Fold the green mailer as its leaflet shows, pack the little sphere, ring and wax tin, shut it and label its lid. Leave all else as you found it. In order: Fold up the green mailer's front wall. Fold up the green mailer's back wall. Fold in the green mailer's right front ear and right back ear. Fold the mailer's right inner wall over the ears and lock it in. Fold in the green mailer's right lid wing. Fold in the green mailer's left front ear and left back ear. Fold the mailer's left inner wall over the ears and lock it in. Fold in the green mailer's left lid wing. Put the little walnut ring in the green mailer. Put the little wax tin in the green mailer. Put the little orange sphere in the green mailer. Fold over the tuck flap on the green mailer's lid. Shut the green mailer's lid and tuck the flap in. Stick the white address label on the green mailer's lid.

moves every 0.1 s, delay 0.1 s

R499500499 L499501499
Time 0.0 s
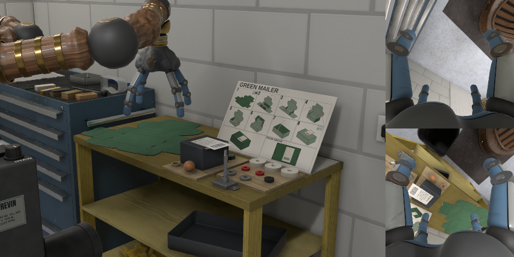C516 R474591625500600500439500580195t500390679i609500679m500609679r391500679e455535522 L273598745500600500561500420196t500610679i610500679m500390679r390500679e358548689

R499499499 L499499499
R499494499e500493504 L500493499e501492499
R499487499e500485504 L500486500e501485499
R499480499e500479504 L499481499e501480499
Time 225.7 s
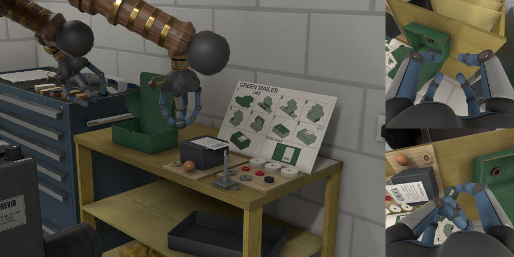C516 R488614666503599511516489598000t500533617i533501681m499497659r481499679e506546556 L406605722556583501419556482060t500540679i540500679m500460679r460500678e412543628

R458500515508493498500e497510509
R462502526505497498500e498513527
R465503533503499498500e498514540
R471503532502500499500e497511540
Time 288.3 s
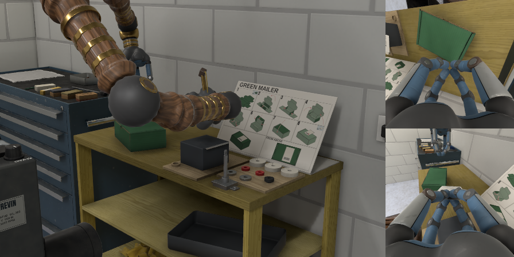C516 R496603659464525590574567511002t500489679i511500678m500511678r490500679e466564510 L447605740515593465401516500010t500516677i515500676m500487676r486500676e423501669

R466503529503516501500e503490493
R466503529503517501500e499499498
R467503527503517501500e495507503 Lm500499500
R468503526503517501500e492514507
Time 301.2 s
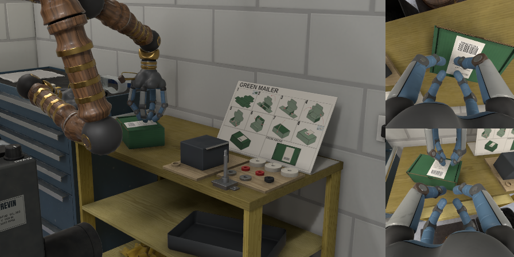C516 R420617685572550547509560421030t500475678i525500679m500525679r475500679e438602577 L458623712496600493403498524035t500527679i527500679m500473679r472500679e421515628

R498501495 L496502501504509497500
R499501495500499500500 L497502501504508497500e499498493
R500500494501499500500 L497502501503507497500
R500500495501499500500 L497504501502505498500
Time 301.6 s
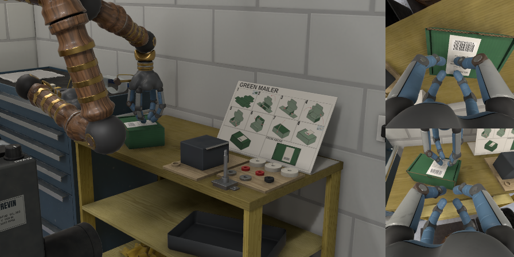C516 R420617683572551548510561421030t500475678i525500679m500525679r475500679e440601576 L457623713500600499407501537035t500527679i527500679m500473679r473500679e420516623

L498508500
L499510499
L498511500
L498509500
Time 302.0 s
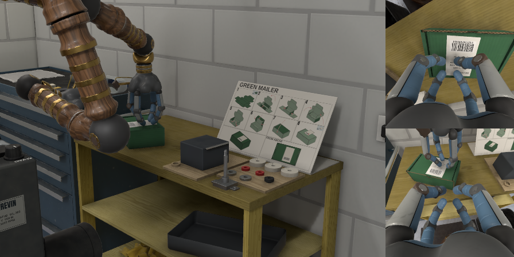C516 R420617682571550549511561422030t500475678i525500679m500525679r475500679e443600576 L457626713502600501409502541035t500527679i527500679m500473679r473500679e419518623

hold
L498508499
Lt500500501r498500501
Lm499499500
R499501500
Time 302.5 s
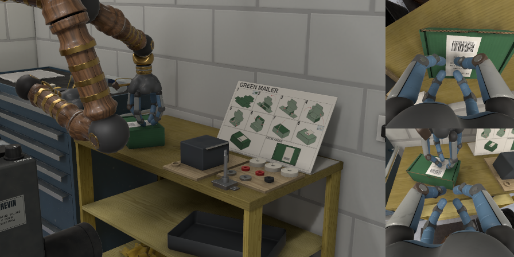C516 R420617681571550549511561422030t500475678i525500679m500525679r475500679e442600576 L457626713503600501409502541035t500527678i527500679m501473679r474500678e419519622

hold
Lm498500501
L498506499r497501502
L498500499t500501501
L498493500
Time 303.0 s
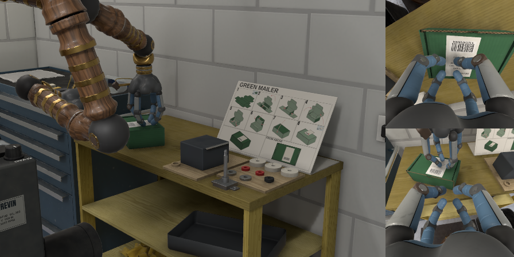C516 R420617681571550549511561422030t500475678i525500679m500525679r475500679e443600576 L457626713502600501409501541035t500527679i527500679m501473679r474500678e419519622

L498491501
L498492504m501500500r500500499
L499497513500502500500t500500499r501500499
L500501521500503500500e505499522
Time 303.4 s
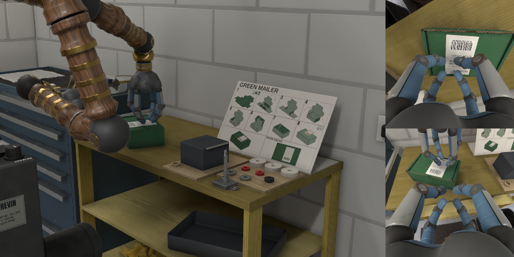C516 R420617682571550549511561422030t500475678i525500679m500525679r475500679e443600576 L457623714502600501409502541036t500528680i527500679m499472679r471500680e419517622

L499505516r501500500
L499508507
L499512501
L499512499
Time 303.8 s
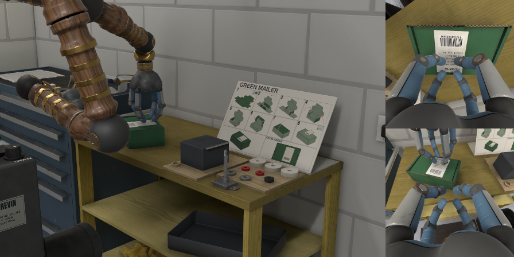C516 R420617682571550549511561422030t500475678i525500679m500525679r475500679e442601576 L457625720502600500410501544036t500528679i527500679m500472679r472500679e420518629

L498510498
hold
Li501500501r499498501
hold
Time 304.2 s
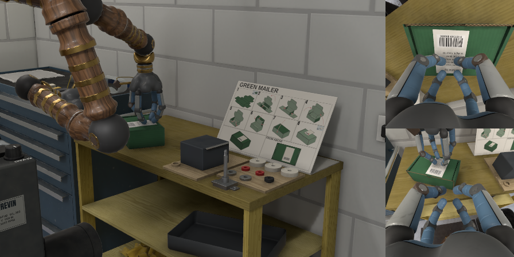C516 R420617681571550549511561422030t500475678i525500679m500525679r475500679e443600576 L457626720503600501410502544034t500527678i526500678m500474678r473501678e420520629

Lt500500501
hold
L498508499i502500501m499498501
L498501499r499498501
L497495499
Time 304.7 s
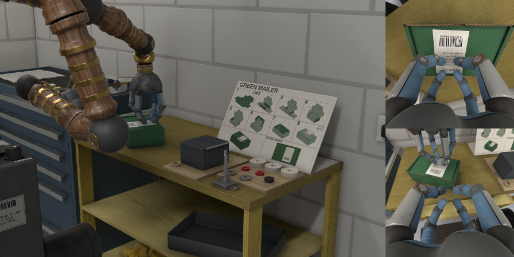C516 R420617681571550549511561422030t500475678i525500679m500525679r475500679e443600576 L457626720502600501410502544034t500527679i526500678m500473678r473501678e420520629

L494493499r499498501
L488494499i499500500m500501500r501500500e501492497
L482499500e500494496
L480503501e500498498
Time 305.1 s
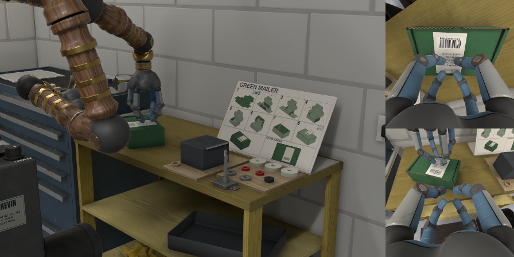C516 R420617682571550549511561422030t500475678i525500679m500525679r475500679e443601576 L455624720502600501410502544036t500527679i528500679m500472679r472499680e420518627

L487509501
L495513500r500501500
L498511500
L498509499m500499500r499501500
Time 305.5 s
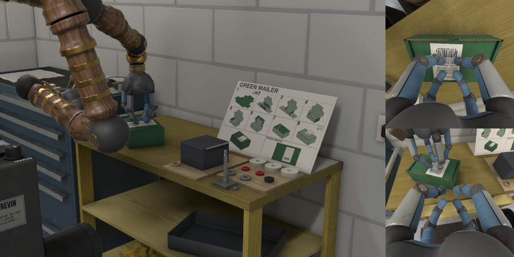C516 R420617681571550549511561422030t500475678i525500679m500525679r475500679e442601576 L450626721502600501410502544034t500527679i527500679m500473679r474499679e420519627

hold
L498508499i501500500
L498502499t500501500r498501501
L498497499
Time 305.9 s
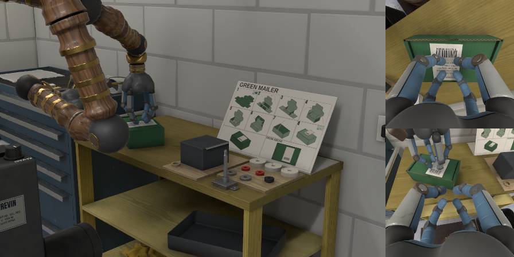C516 R420617681571550549511561422030t500475678i525500679m500525679r475500679e443601576 L450626721502600501410501544034t500527679i527500679m500473678r474499678e420520627

L497494496r498502501
L495493491r499501500
L491497484r501500500e498493486
L489501480r501499500e497494483
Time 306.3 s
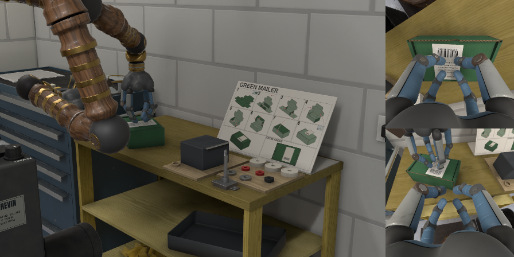C516 R420617682571550549511561422030t500475678i525500679m500525679r475500679e443601576 L449624719502600501410502544036t500528679i528500679m500473679r472501679e419518625

L492507487
L497512496
L499512501
L498509501
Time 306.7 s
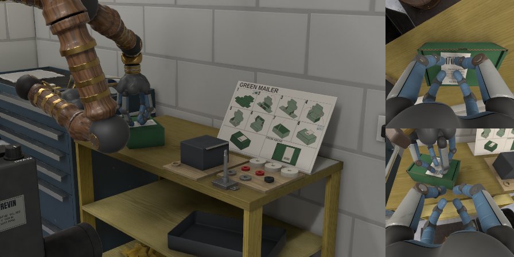C516 R420617681571550549511561422030t500475678i525500679m500525679r475500679e443601576 L446626713502600501410502544036t500528679i528500679m500473678r474500679e418519620

Li499500500
L498508500m499500501r498500501
L498503500
L498497500r497500501
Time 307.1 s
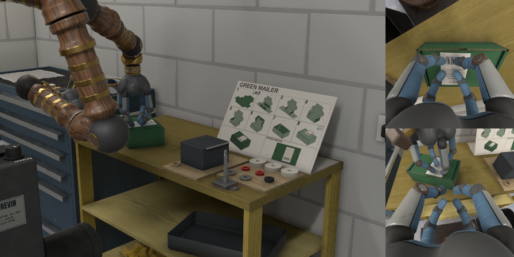C516 R420617681571550549511561422030t500475678i525500679m500525679r475500679e443600576 L446627714502600501410502544035t500527679i528500679m501473678r474500678e418519620

L497494501
L495493502r499500500
L490496503r501500500
L488500505e502496505
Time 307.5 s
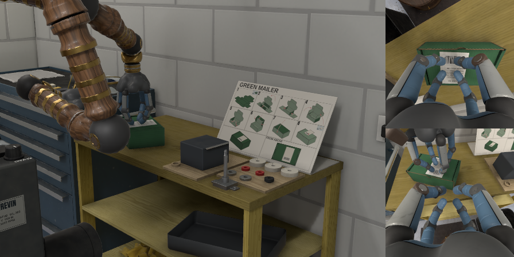C516 R420617682571550549511561422030t500475678i525500679m500525679r475500679e443601576 L446625714502600501410502544036t500528679i527500679m500473679r472500679e418518619

L491507504
L496511502
L498512500
L499509499
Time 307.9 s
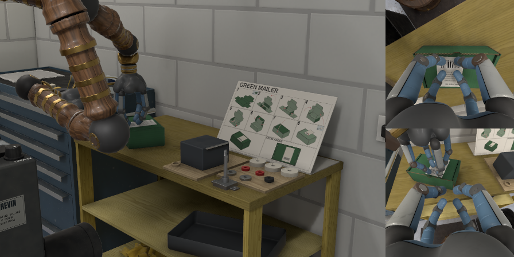C516 R420617682571550549511561422030t500475678i525500679m500525679r475500679e443600576 L443626716502600501410502544035t500528679i527500679m500473679r473500679e418519621

L498509499
L498509499t500499500
Li501500500r498499500
hold
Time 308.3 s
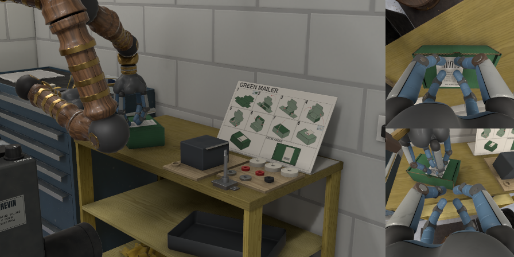C516 R420617681571550549511561422030t500475678i525500679m500525679r475500679e443600576 L443627716503600501410502544035t500528679i527500679m501473678r474501678e418519621

Lm499499501r498499501
hold
L498509499500500500500m499498501r499499501
L498509498501500499500
L498509498502500499500m498498501
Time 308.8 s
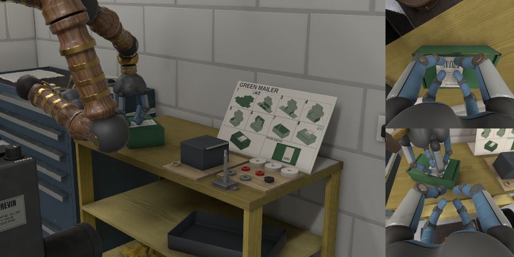C516 R420617681571550549511561422030t500475678i525500679m500525679r475500679e443600576 L443627716503600502410502544035t500527679i527500678m501473678r473500678e418519621

L498509498503500499500i500501501
L498509498503500498500t500500501r498499501
Lm499498502r499500501
L499509500i502501502r500501500
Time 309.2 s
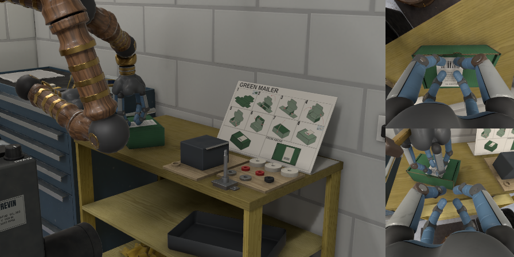C516 R420617681571550549511561422030t500475678i525500679m500525679r475500679e443600576 L443627715505600505410502544034t500526678i526499678m499473678r472499679e417520617

hold
Lt500501501m500498502
L499507500t500502501
L499500500i503501503r501500500
L498492500e501491496
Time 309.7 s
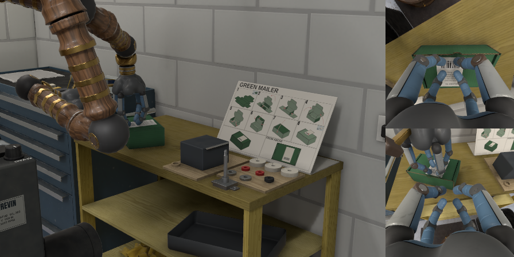C516 R420617681571550549511561422030t500475678i525500679m500525679r475500679e443600576 L443627715505600505410502544033t500526679i526500678m499474679r472500679e417520617

L498485499t500501500i503501502e502486496
L499482499t500500499i500500499m500500499
L498489499501500500500i499500499m501501499
Li499500499
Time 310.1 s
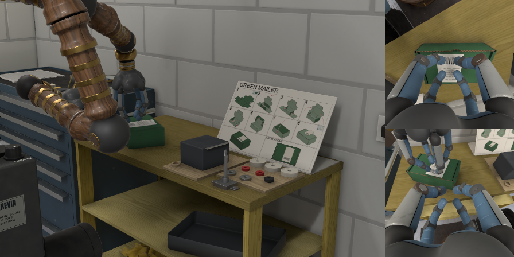C516 R420617682571550549511561422030t500475678i525500679m500525679r475500679e443600576 L443621715505600506410502544037t500528679i529501680m499472680r473500679e418516616

hold
hold
hold
Rt500499501i501500500m500501500r499500500 L499499501r499500499
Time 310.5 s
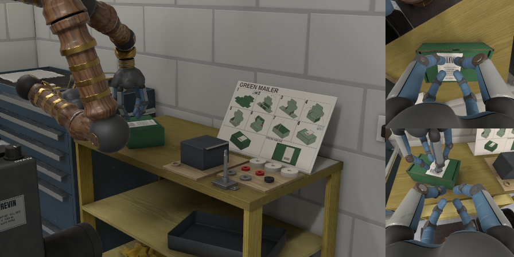C516 R420617682571550549511561422030t500475678i525500679m500525679r475500679e443600576 L443620715505600506410502544036t500528679i528501680m500472679r473500679e417516615

Rt500493501i507500500m500506500r493500500 L501489505499500500500t500506500i506499499m500494499r494500499
Rt500488500i512500500m500512500r488500500 L503479510498500500500t500511500i511499499m500489499r488500500
Rt500487500i514500500m500513500r486500500 L504475514497500501500t500516501i516500500m500484500r484500501e509480519
Ri510500500m500510500 L504475515497500501500t500512500
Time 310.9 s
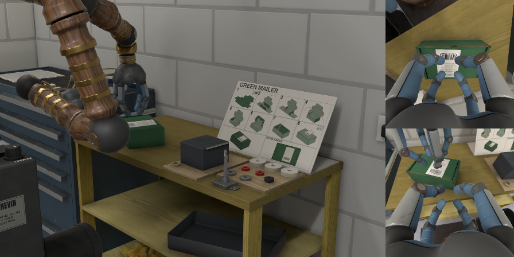C516 R420617681571550549511561422041t500469679i530500679m500530679r470500679e443600576 L444615717505600505410502544046t500533679i532500679m500468678r468500678e419514617

L504475514497500500500r492500500
Rr498500500 L504475513497500500500i503500500
L504474513497500501500
L503476513497500501500m500499500
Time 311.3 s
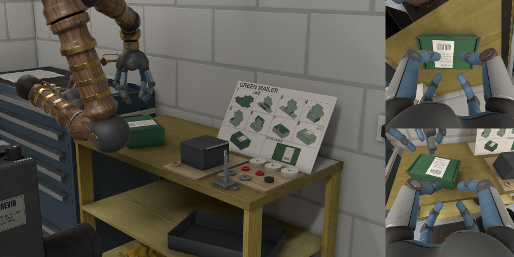C516 R420617682571550549511561422059t500460679i540500679m500539679r460500679e443600576 L446604724504600500410503544069t500545679i544500679m500456679r456500679e422506625

L502486508e504486515
Le502491507
hold
hold
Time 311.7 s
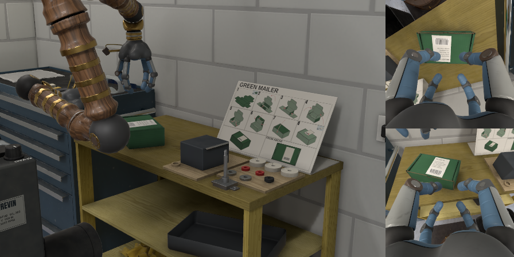C516 R420617682571550549511561422060t500460679i540500679m500540679r460500679e443601576 L447597727503600497410504544070t500545679i544500679m500455679r455500679e423502630

L498500500
hold
hold
R498501500 L498501500
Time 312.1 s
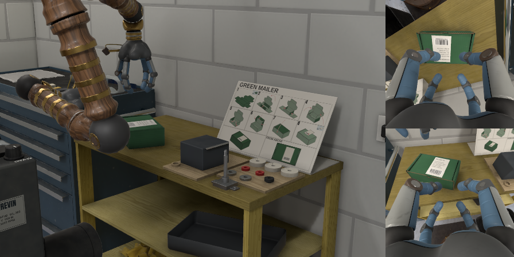C516 R420617681571550549511561422060t500460679i540500679m500540679r460500679e443601576 L447597727503600498410504544070t500545679i544500679m500455679r455500679e423502630

hold
hold
L498500500
hold
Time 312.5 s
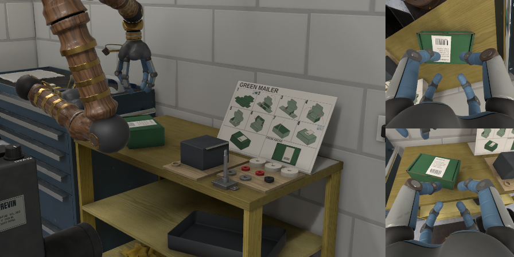C516 R420617682571550549511561422060t500460679i540500679m500540679r460500679e442601576 L447597727503600498410504544070t500545679i544500679m500455679r455500679e423502630

hold
hold
hold
hold
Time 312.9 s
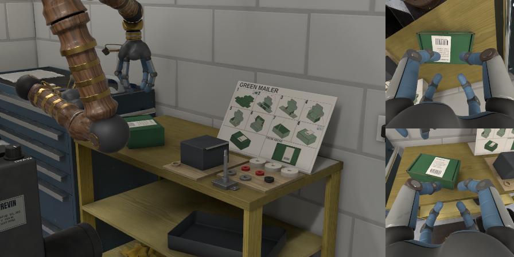C516 R420617681571550549511561422060t500460679i540500679m500540679r460500679e442601576 L447597727503600498410504544070t500545679i544500679m500455679r455500679e423502630

done
